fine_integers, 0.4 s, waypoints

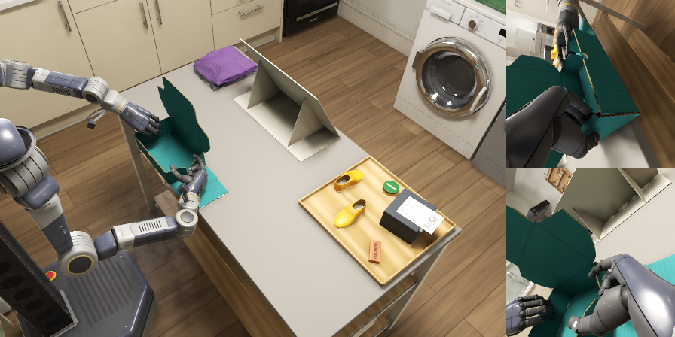R 498 -119 64, 1 100 -5, 100 -2 -4, 47, tips 22 5 124, 20 89 126, 6 44 74, -10 40 65, -22 40 58. L 487 97 50, 53 11 -84, -19 98 2, 8, tips 12 -33 123, 21 -57 123, 4 -57 124, -13 -57 121, -25 -51 106. Base. Camera 142 -994 1111, 38 53 -76, 81 -59 0
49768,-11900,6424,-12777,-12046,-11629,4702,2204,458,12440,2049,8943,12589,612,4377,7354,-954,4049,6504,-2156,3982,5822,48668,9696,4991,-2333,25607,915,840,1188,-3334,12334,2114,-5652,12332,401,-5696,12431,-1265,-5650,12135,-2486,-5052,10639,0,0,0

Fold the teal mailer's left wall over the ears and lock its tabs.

49763,-11885,5382,-12907,-11939,-11399,4907,1527,373,12475,1513,8980,12560,613,4378,7366,-955,4051,6476,-2134,3944,5760,48853,9648,2434,-2731,25719,2369,21,1657,-4572,11970,2103,-5546,12295,427,-5497,12294,-1183,-5320,11998,-2465,-5047,10602,0,5,-1
